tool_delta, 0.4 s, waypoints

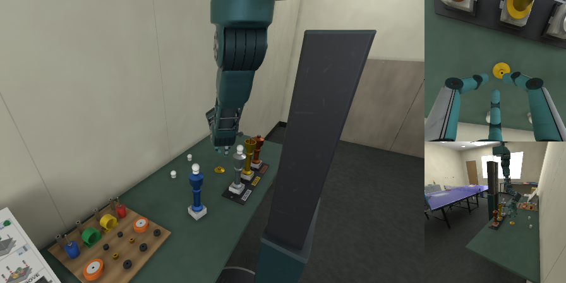R 70 582 970, 3 100 -3, -75 0 -66, 31, tips 0 -24 152, 21 12 152, -20 12 152. Base. Camera 697, 0 47 88, 100 -1 0

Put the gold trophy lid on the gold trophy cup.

R494529562500495479501t500500500i500500500m500500500
